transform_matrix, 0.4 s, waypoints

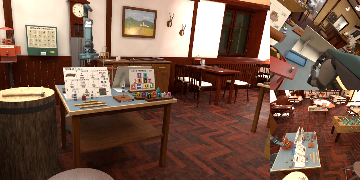R 246 -514 1018, 0 0 -100, 32 -95 0, 9, tips 18 30 106, 18 63 108, 6 45 63. Base. Camera 1008 -2580 1311, -11 96 -25, 99 13 5
matrix: 0.948 0.318 -0.002 0.246 0.318 -0.948 -0.004 -0.514 -0.004 0.003 -1.000 1.018; gripper: 0.009; thumb: 0.018 0.030 0.106; index: 0.018 0.063 0.108; middle: 0.006 0.045 0.063
base: 0.000 0.000 0.000

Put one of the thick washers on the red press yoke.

matrix: 0.914 0.406 -0.003 0.286 0.406 -0.914 -0.002 -0.473 -0.004 0.000 -1.000 1.028; gripper: 0.000; thumb: 0.017 0.033 0.104; index: 0.019 0.058 0.105
